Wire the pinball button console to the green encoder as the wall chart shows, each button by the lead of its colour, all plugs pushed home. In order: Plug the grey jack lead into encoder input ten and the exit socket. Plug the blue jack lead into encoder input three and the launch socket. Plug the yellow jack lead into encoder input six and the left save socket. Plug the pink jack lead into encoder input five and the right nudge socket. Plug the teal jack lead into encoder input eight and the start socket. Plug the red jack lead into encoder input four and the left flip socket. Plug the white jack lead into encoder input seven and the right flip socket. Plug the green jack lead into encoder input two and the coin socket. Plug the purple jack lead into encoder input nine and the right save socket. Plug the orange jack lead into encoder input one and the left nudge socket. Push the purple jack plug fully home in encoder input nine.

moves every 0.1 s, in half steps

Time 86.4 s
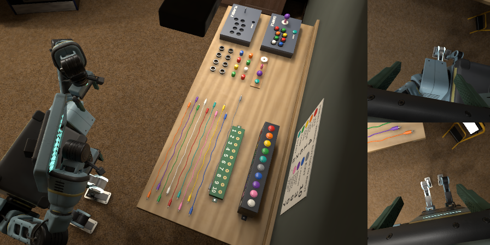C561 R407782348500600499466500406110e383763284 L395761423499600500466500406110e360745480

hold
R500496500 L500496500
R498484499e497484501 L497484501e503488503
R497468501e493468502 L497470501e503472505
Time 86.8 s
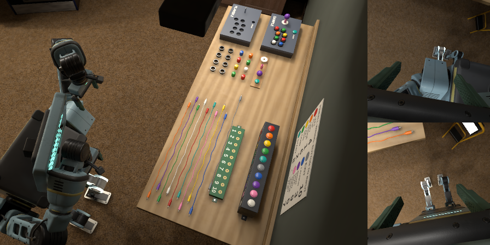C561 R407779348500600499466499406110e383762284 L395758423499600500466500406110e361744480

R497456501e492458504 L497458501e499460502
R498450499e492454506 L498450499e497456497
R500450500501500498500e490454505 L500450500501500498500e497456497
R500454500e492456506 L500454500e496458499
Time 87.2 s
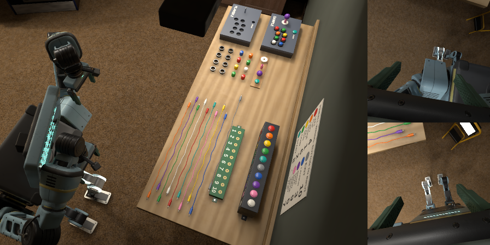C561 R406768348501600499466500406110e381751285 L394747423500600500466500406110e360734480

R500456500e492456506 L500456500e494456498
R500458500e492456504 L500458500e498458499
R500460500e492458504 L500460500e501460503
R502458501e492456504 L500458500e500458500
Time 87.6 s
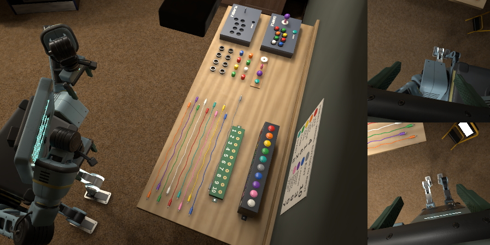C561 R406759348501600499466500406110e379742286 L394738423500600500466500406110e360725480

R502458501e492458504 L502456501e500456500
R500460500e495458503 L503460499e507458504
R503472499e496464499 L503472499499500502500e508462509
R505488497499500502500e499480497 L504486499e506476506
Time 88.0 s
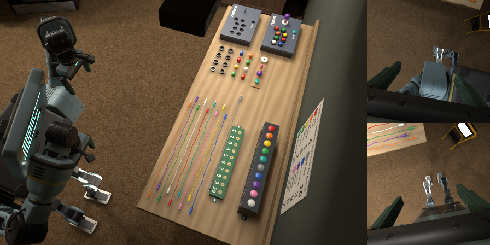C561 R407751348501600499466500406110e378733286 L395730423500600500466500406110e361715480

R503498499 L504496499
hold
hold
hold
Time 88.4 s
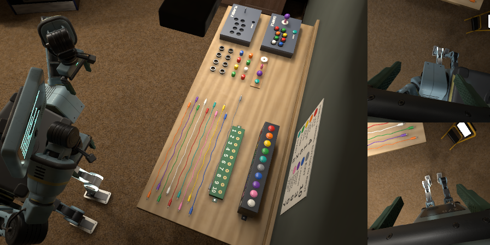C561 R407752348500600499466499406110e378732286 L395730423499600500466500406110e361714481

hold
B500501500
B502503500
L500500500 B504506500
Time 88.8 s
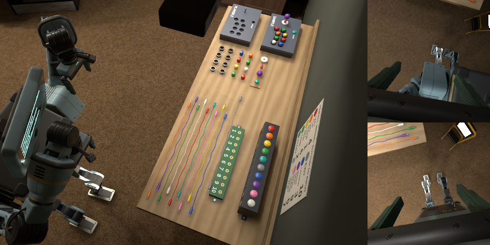C561 R407751348500600499466499406110e379732286 L395730423500600500466500406110e362714481

B507510500
B509514499
B511517499
B513520500
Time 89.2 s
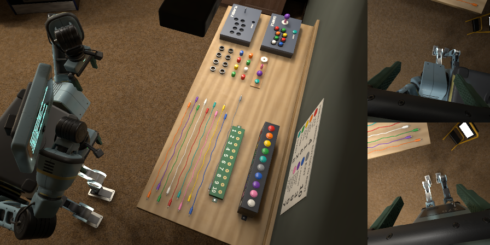C561 R413751353500600499466499406110e384732290 L402730428500600500465500406110e367714485

B514522500
R502500501 B516525499
B518528499
B520530499
